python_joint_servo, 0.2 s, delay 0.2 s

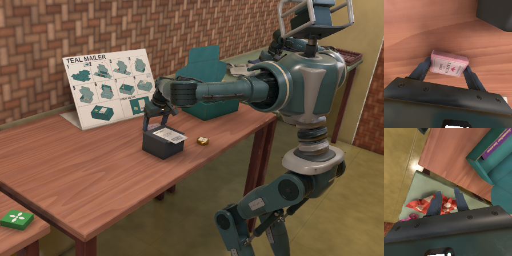R joints 86 67 -66 131 -88 99 -82, 370 -248 181, 22 3 -98, 55 82 15, 30. L joints 91 74 -106 107 -101 63 -152, 458 370 19, 24 -4 -97, 13 99 0, 78. Torso joints 323. Base. Camera -705 1386 723, 62 -67 -41, -70 -71 10
right.servo_j([1.495, 1.168, -1.145, 2.289, -1.542, 1.733, -1.432])
right.gripper.move(0.030)
left.servo_j([1.591, 1.293, -1.843, 1.872, -1.762, 1.103, -2.647])
left.gripper.move(0.078)
torso.move(0.323)
base.move(0.000, 0.000, 0.000)

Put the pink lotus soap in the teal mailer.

left.servo_j([1.672, 1.301, -1.770, 1.910, -1.697, 1.243, -2.644])
left.gripper.move(0.075)
